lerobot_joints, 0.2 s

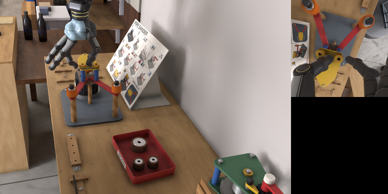R joints 22 22 21 116 -12 44 -146, 621 -49 1047, 0 -1 -100, -88 48 0, 33, tips 0 -29 175, 30 124 157, 0 26 178, -30 124 157. Torso joints 538. Camera -220 -833 1572, 75 43 -51, 53 -84 7
{"j1.pos": 22.4, "j2.pos": 21.7, "j3.pos": 20.9, "j4.pos": 116.2, "j5.pos": -11.5, "j6.pos": 43.9, "j7.pos": -145.8, "grip.pos": 21, "thumb_x.pos": 0.0, "thumb_y.pos": -29.5, "thumb_z.pos": 175.4, "index_x.pos": 30.3, "index_y.pos": 124.4, "index_z.pos": 157.2, "middle_x.pos": 0.0, "middle_y.pos": 26.5, "middle_z.pos": 177.8, "ring_x.pos": -30.3, "ring_y.pos": 124.3, "ring_z.pos": 157.0, "t1.pos": 537.8}

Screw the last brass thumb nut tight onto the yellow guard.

{"j1.pos": 26.8, "j2.pos": 22.4, "j3.pos": 26.2, "j4.pos": 116.2, "j5.pos": -14.1, "j6.pos": 44.3, "j7.pos": -165.3, "grip.pos": 22, "thumb_x.pos": 0.0, "thumb_y.pos": -29.9, "thumb_z.pos": 175.3, "index_x.pos": 30.3, "index_y.pos": 124.8, "index_z.pos": 156.5, "middle_x.pos": 0.0, "middle_y.pos": 26.5, "middle_z.pos": 177.7, "ring_x.pos": -30.3, "ring_y.pos": 124.1, "ring_z.pos": 157.3, "t1.pos": 537.8}
